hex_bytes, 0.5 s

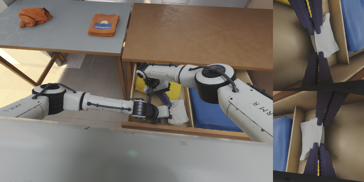R 185 618 266, 57 75 -34, -77 63 9, 5. L 177 620 194, 64 76 12, 77 -64 -9, 4. Base. Head 6 60. Camera 669, 0 87 50, 100 0 0

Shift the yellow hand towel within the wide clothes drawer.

83E9E8729666809797FFF83561772798E7E8855FA3800800800800800
